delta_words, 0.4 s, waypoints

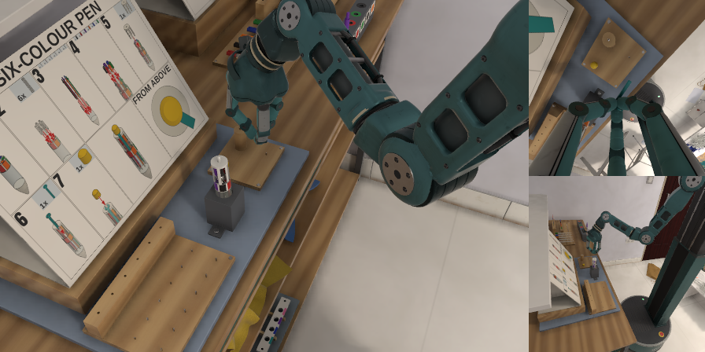R -10 620 688, 0 100 0, 96 0 -29, 0, tips 0 -9 151, 7 4 152, -7 4 152. Base. Camera 760, 0 73 69, 100 0 0

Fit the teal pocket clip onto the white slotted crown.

R right 7 down 6 near 17 tipaway 1 ccw 13 tipright 3t500502499i492497496m508497495 B500500500
